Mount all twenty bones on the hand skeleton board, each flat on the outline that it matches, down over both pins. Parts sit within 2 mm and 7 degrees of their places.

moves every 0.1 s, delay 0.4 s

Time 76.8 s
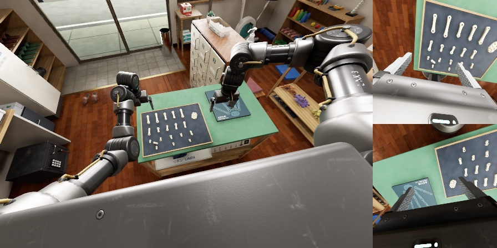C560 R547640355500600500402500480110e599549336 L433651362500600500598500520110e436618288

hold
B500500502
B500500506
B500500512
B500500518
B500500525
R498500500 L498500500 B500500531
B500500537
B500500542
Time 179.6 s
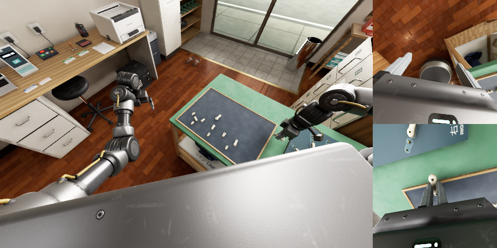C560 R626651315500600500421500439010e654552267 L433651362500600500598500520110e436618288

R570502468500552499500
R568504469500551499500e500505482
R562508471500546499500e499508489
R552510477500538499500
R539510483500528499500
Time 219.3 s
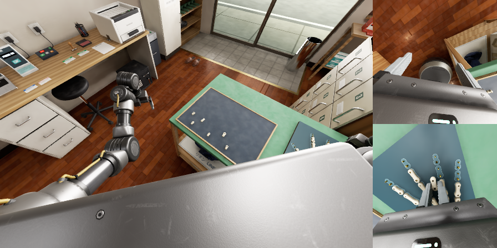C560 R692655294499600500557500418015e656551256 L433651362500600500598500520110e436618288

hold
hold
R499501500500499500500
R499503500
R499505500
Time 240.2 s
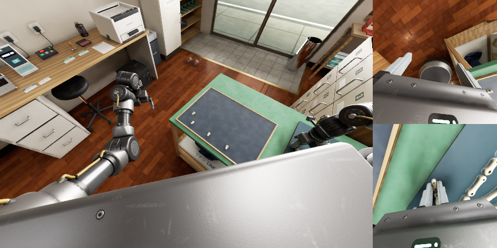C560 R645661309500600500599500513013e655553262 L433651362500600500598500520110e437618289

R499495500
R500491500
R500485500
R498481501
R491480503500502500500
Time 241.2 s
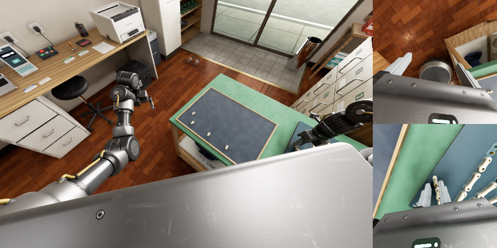C560 R643654309500600500599500513020e655552259 L433651362500600500598500520110e436618289

R427500512500516500500e484501559
R426500508500517501500e478499562
R426499503500517501500
R427500498500516500500
R426500492500516500500
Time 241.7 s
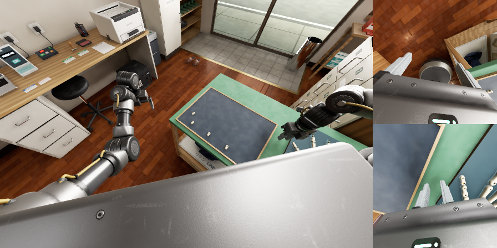C560 R621651316500600500600500496027e653552274 L433651362500600500598500520110e436618289

R427500488500516501500
R430500484500516501500e438507566
R435501482500515501500
R445505481499513500500
R457510483499510500500
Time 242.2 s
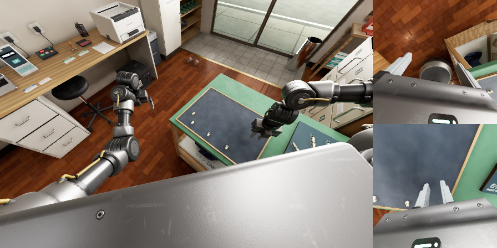C560 R586651317501600500595499470027e638554305 L433651362500600500598500520110e436618288

R473516489500506500500
R485520493500504501500
R494521497
R499519499
R500515500
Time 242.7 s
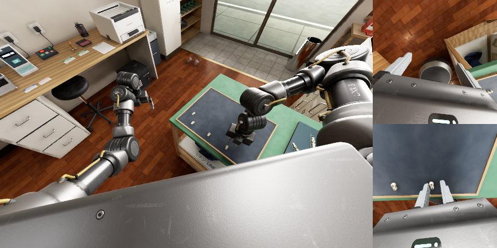C560 R557653309501600500586500449027e607560331 L433651362500600500598500520110e437618288

R500510500
hold
hold
hold
R500500500500500500473
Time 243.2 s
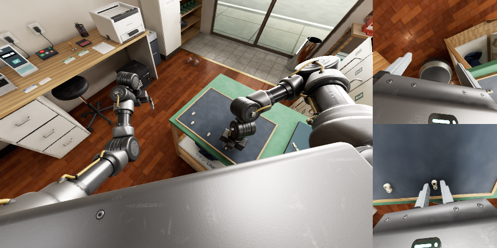C560 R553663307500600500584500446027e603568332 L433651362500600500598500520110e436618288

hold
hold
hold
hold
hold
R500499500
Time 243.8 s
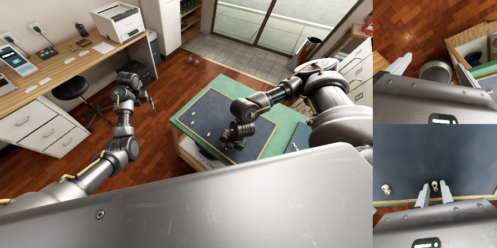C560 R553664307500600500584500446014e603569332 L433651362500600500598500520110e436618288

R500495500
R501490500
R503483500500502500500
R508478502500505499500
R518476506500513500500e521474492
R531478509500522500500
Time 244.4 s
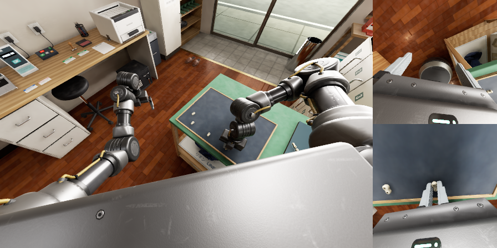C560 R553663307500600500584500446013e603569332 L433651362500600500598500520110e436618288

R547485513500534500500
R560492515500542500500
R570497517500549500500
R574499517500551500500
R575500516500553499500
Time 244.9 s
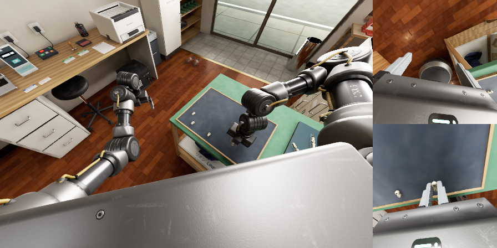C560 R562653309500600500572500430013e612559329 L433651362500600500598500520110e437618288

R575500515500553499500
R576500513500553499500
R576500512500553500500
R577500510500553499500
R576500509500553499500
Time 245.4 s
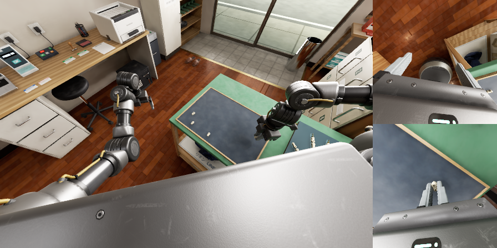C560 R599651318500600500488500401013e645553293 L433651362500600500598500520110e436618288

R576500507500552499500
R576501506500553499500
R576502505500552499500
R575505504500552499500
R567508503501546499500
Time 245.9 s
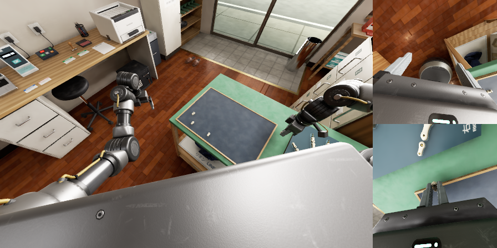C560 R632651323499600499420499440013e652552276 L433651362500600500598500520110e436618288

R558510502500540499500
R543510501500530499500
R530509501500520499500
R515507501500511499500
R506504501
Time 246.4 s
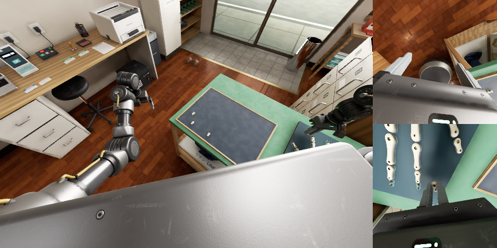C560 R667654324499600500402499519013e653553273 L433651362500600500598500520110e436618288

R500502500
hold
hold
hold
R500500500
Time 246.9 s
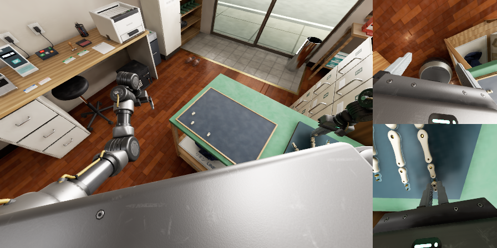C560 R678657324500600500410500544013e651555279 L433651362500600500598500520110e436618288

R500502500500501500500
R500504500
R499506500
R499506500
R500506500
R500505500
R500505500
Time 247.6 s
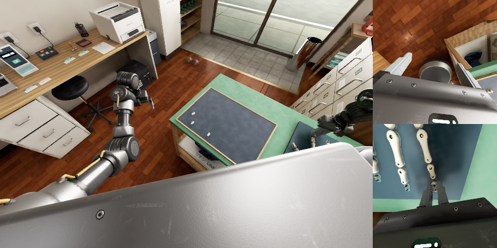C560 R678658324500600500410500544013e651555279 L433651362500600500598500520110e436618288

R500505500
hold
hold
hold
R500501500500501500510
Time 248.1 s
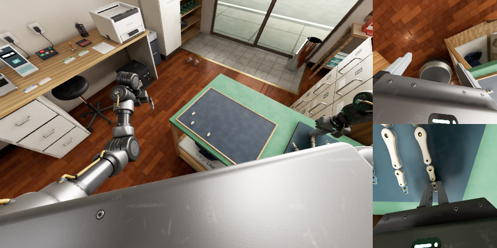C560 R677661324500600500410500544013e650556281 L433651362500600500598500520110e436618288

R500501500500501500507
hold
hold
R500497500
R500493499
R499488499
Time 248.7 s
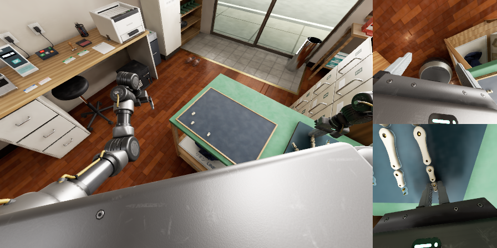C560 R678662324500600500411500545022e650556281 L433651362500600500598500520110e436618288

R499483500500499500500
R494480500500497500500
R487480500500493500500
R475484500500486500500
R462490501500478500500
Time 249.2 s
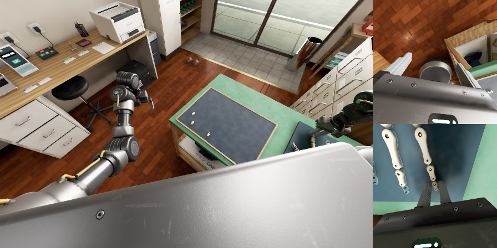C560 R677660324500600500411500545020e651555280 L433651362500600500598500520110e436618288

R449495501500471500507
R437498501500464500500
R430500501500460500500
R427500501499459500500
R426500501499458501500
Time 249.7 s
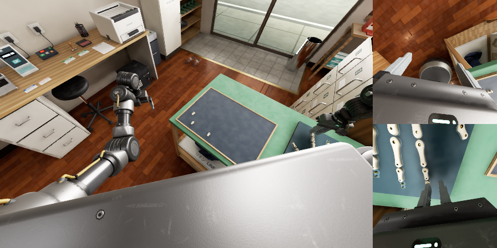C560 R666652325500600500403500524020e653552272 L433651362500600500598500520110e436618288

R427500501500459501500
R427500500500458501500
R426500501500458500500e487504539
R426500501499458500500
R426499502499458500500
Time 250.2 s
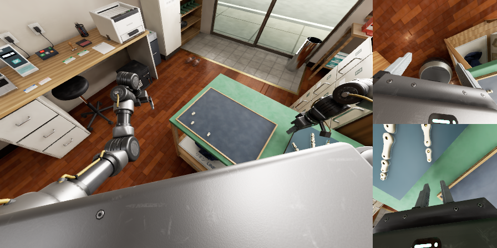C560 R637651325501600500406501466027e652552275 L433651362500600500598500520110e436618288

R427500501499459501500
R427500501500459501500
R428500500500458501500e454507558
R427500501500458500500
R426500501500458500500e437500560
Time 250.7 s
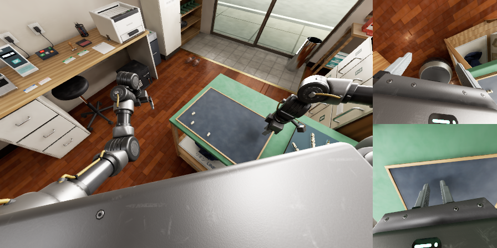C560 R598651326501600500457500410027e641556299 L433651362500600500598500520110e436618288

R426500501500459500500e429497556
R429499501500460500500
R433500500500461500500
R441503500500466500500
R451508500500472501500
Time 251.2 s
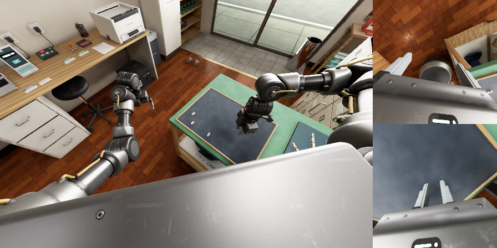C560 R563652326500600500525500403027e614558327 L433651362500600500598500520110e436618288

R465513501500481501500
R479519500500488501500
R490521500500494500500e487512502
R497521500e493514499
R500516501e498509499
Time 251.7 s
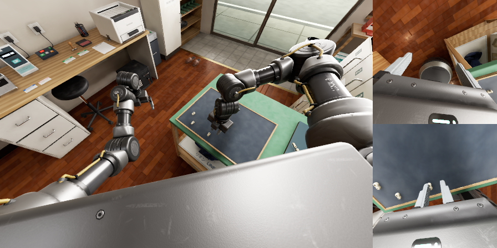C560 R536652326501600500571500430027e589560339 L433651362500600500598500520110e437618288

R500512500e502510498
R500506500e501505499
Re500503499
R500500500
R500500499
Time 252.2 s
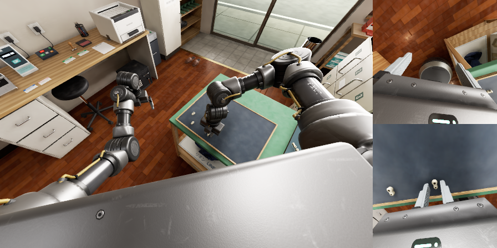C560 R530662327500600500579500438027e583566340 L433651362500600500598500520110e437618288

hold
hold
hold
R500500500500500500473
hold
hold
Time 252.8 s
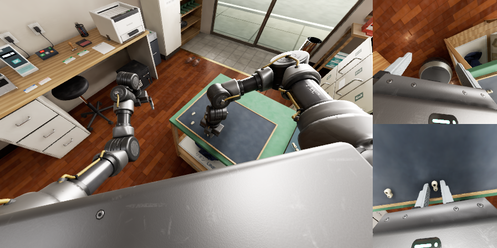C560 R530664326500600500579500438027e583568340 L433651362500600500598500520110e436618288

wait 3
R500497500
R500493500
R502486500500501500500
R505480500500503500500
R513477500500507500500
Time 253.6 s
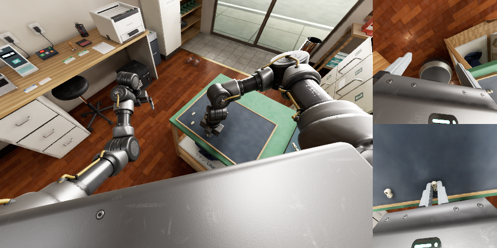C560 R530664326500600500579500438013e583568340 L433651362500600500598500520110e436618288

R524477500500513500500
R540481500500521500500
R554488500500530500500e558487479
R565495500500536500500e568491469
R571499500499539500500e571492460
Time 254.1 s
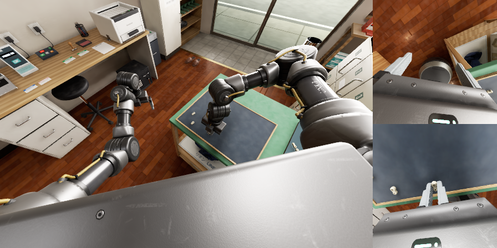C560 R532657326500600500576500435013e586563340 L433651362500600500598500520110e437618288

R575500499499540500500e572493451
R574500498500540500500e565493446
R575500498500541499500
R575500497500542499500
R575500496500542499500
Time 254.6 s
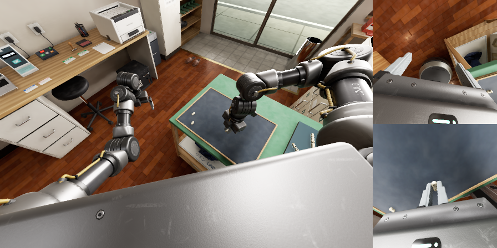C560 R558652327500600500536500407013e613558328 L433652362500600500598500520110e436618288

R575500496500541500500
R574500495500540500500
R574499495500541499500
R575499495500541499500
R573500495501541499500
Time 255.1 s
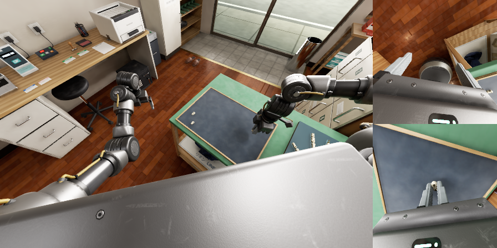C560 R594651326500600500469500405013e641554300 L433651362500600500598500520110e436618288

R574500493500541499500
R574500492500541499500
R574500492500541500500
R574501491500541499500
R574501492501541499500
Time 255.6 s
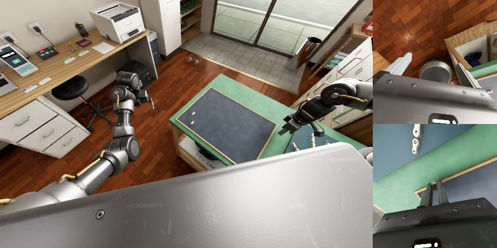C560 R633651323500600500412500452013e653552272 L433651362500600500598500520110e436618288

R573503491500540499500
R569506491500538499500
R561509491500534499500
R548510494500527499500
R535510495500519499500
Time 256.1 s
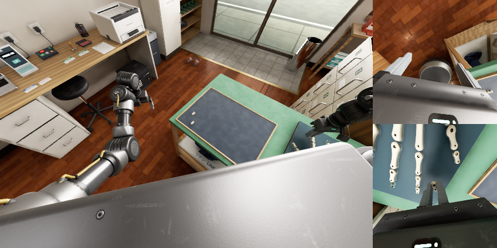C560 R665651319499600500401499512013e654551268 L433651362500600500598500520110e436618288

R520508498500511499500
R509506499500505499500
R502503500
hold
R500500500500500500500
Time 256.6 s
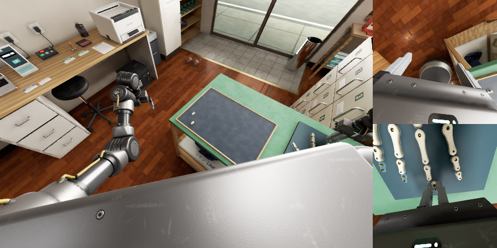C560 R694656315500600500422500562013e650557280 L433651362500600500598500520110e436618288

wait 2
R499500500
R499502500500501500500
R499504500
R500506500500501500500
R500506500
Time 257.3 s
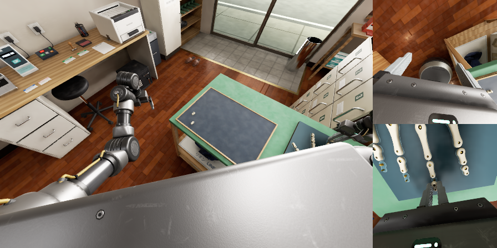C560 R695657315500600500423500564013e650558281 L433651362500600500598500520110e436618288

R500506500
R499506499
R500505500
R500505500
R500503500
